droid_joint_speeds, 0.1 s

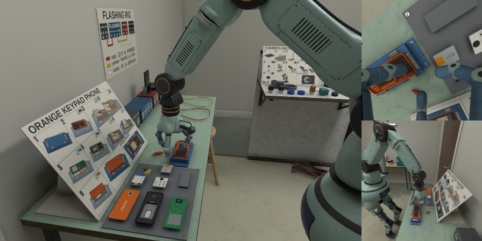R joints 8 37 99 1 36 -50, 496 -71 47, 0 0 -100, 74 67 0, 49, tips 0 -35 137, 27 16 133, -27 16 133. Torso joints 273. Base. Camera 171 577 496, 37 -83 -41, -91 -40 -1

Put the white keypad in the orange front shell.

[-0.40, -0.07, 0.18, -0.10, -0.11, -0.89, 0.67, 0.000, -0.090, 0.044, 0.046, 0.029, 0.015, -0.056, 0.027, 0.025, 0.000, 0.000, 0.000, 0.00]
